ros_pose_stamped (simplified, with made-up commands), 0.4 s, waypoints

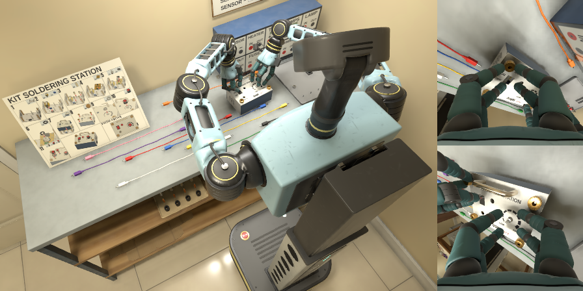R 530 -140 93, -14 48 -87, 25 -83 -50, 23, tips 19 -19 131, 19 19 131, -19 19 131, -19 -19 131. L 549 -35 95, -5 -17 -98, 65 -75 9, 14, tips 18 14 131, 19 -16 131, -19 -14 131, -19 15 131. Base. Camera -211 353 963, 51 -20 -84, -43 -90 -5
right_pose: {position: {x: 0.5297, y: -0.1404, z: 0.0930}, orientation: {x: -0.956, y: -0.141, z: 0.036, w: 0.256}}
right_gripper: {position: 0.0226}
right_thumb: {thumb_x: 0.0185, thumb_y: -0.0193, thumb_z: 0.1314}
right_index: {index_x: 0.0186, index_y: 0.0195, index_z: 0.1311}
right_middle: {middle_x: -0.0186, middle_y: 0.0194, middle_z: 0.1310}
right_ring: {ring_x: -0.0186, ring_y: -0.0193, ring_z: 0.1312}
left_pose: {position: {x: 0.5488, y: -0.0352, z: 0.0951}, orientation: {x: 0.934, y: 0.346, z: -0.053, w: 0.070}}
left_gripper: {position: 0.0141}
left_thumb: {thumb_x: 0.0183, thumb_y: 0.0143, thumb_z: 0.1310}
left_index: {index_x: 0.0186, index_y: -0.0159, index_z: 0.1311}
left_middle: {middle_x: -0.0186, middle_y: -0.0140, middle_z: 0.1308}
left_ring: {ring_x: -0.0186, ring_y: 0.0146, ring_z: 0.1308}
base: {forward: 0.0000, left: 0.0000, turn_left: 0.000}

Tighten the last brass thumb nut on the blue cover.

right_pose: {position: {x: 0.5293, y: -0.1409, z: 0.0796}, orientation: {x: -0.955, y: -0.142, z: 0.040, w: 0.258}}
right_gripper: {position: 0.0444}
right_index: {index_x: 0.0186, index_y: 0.0414, index_z: 0.1340}
right_middle: {middle_x: -0.0186, middle_y: 0.0474, middle_z: 0.1340}
right_ring: {ring_x: -0.0186, ring_y: -0.0188, ring_z: 0.1313}
left_pose: {position: {x: 0.5489, y: -0.0337, z: 0.0900}, orientation: {x: 0.960, y: 0.265, z: -0.053, w: 0.066}}
left_gripper: {position: 0.0157}
left_thumb: {thumb_x: 0.0183, thumb_y: 0.0155, thumb_z: 0.1309}
left_index: {index_x: 0.0186, index_y: -0.0169, index_z: 0.1309}
left_middle: {middle_x: -0.0186, middle_y: -0.0077, middle_z: 0.1308}
left_ring: {ring_x: -0.0186, ring_y: 0.0083, ring_z: 0.1308}
base: {forward: 0.0000, left: 0.0001, turn_left: 0.000}
